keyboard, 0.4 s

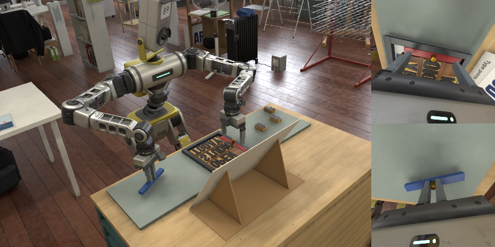R -218 840 1037, 0 100 0, -49 0 -87, 13. L 127 838 1268, 0 100 0, 60 0 -80, 104. Base. Camera 904, -5 51 86, 100 10 0

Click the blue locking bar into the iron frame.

R> d42 r16 w56 e5 x6 L> d30 r62 w54
